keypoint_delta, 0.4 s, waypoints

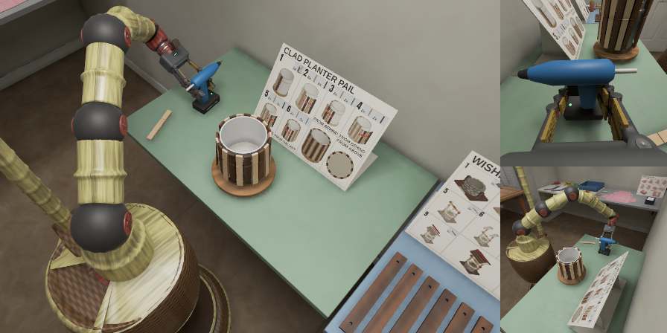R -164 917 944, 70 49 -52, -60 0 -80, 54. Base. Camera 1001, 0 83 55, 100 0 0

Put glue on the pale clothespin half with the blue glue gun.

R501477493493502484492500496 B500500500
